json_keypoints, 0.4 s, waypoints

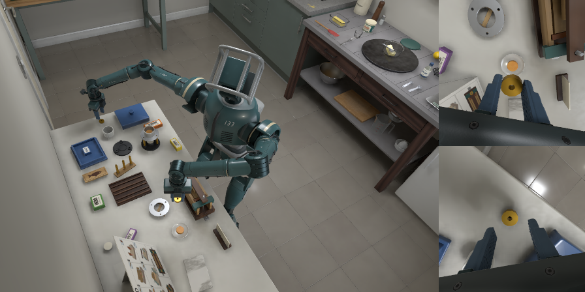R 318 -703 66, -1 0 -100, -87 -49 1, 47. L 474 87 221, 2 0 -100, -70 72 -1, 29. Base. Camera 981 613 1449, -53 -37 -76, -64 76 9
{"right": {"points": [319.3, -702.7, 185.6, 347.9, -686.7, 65.4, 289.1, -719.7, 65.9]}, "left": {"points": [472.3, 87.6, 341.5, 457.4, 104.9, 221.1, 491.5, 69.7, 221.8]}, "base": [0.0, 0.0, 0.000]}

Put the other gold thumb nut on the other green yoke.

{"right": {"points": [319.3, -702.6, 185.4, 347.8, -686.6, 65.1, 289.0, -719.6, 65.7]}, "left": {"points": [380.0, 123.9, 339.0, 364.3, 130.6, 218.8, 398.2, 118.5, 219.1]}, "base": [0.1, 0.2, 0.000]}
